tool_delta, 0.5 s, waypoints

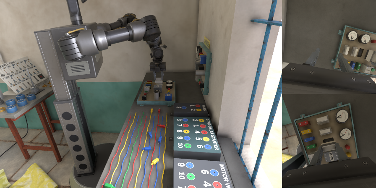R 96 445 1185, 4 98 20, 98 0 -19, 41. L 117 409 1389, 20 98 -4, -17 0 -98, 60. Base. Camera 555, -3 43 90, 100 8 0

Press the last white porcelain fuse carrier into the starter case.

R498495545501500499489 L501501500500500499500
